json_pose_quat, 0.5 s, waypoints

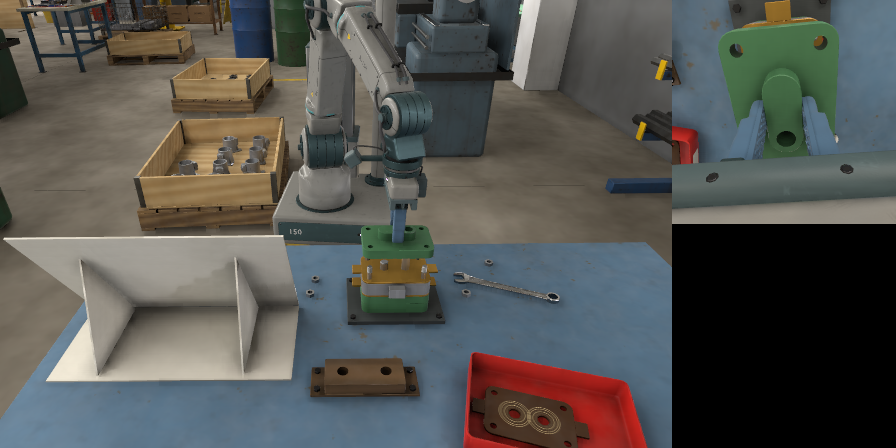R 468 193 173, 1 -1 -100, -99 -11 -1, 30. Base. Camera 1234 164 635, -86 -10 -51, -11 99 -1
{"arm": {"position": [0.468, 0.193, 0.173], "rotation": [0.002, 0.744, -0.668, 0.007], "gripper": 0.030}, "base": [0.000, 0.000, 0.000]}

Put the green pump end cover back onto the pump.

{"arm": {"position": [0.468, 0.192, 0.152], "gripper": 0.000}}
